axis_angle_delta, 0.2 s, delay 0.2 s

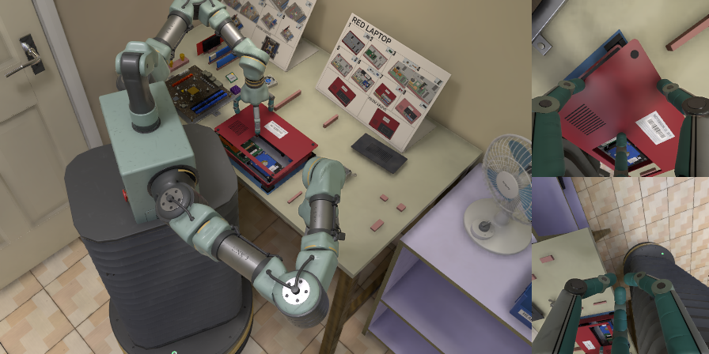R 346 -316 990, 0 0 -100, -92 39 0, 14, tips 0 -15 146, 13 7 146, -13 7 147. L 397 244 861, 1 0 -100, 97 26 1, 114, tips 0 65 148, 57 -31 147, -58 -31 147. Base. Camera -47 -925 2136, 24 57 -79, 93 -37 1

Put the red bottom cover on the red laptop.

right position: 0.0 0.0 0.0; gripper: 1.4; thumb: 0.0 0.0 0.0; index: 0.0 0.0 0.0; middle: 0.0 0.0 0.0
left position: -2.5 -1.2 0.0; rotation: -0.54 0.84 -0.08 0.5; gripper: 9.9; thumb: 0.0 -0.5 0.1; index: -1.4 0.6 0.1; middle: 1.4 0.6 0.1
base: 0.0 0.0 0.0
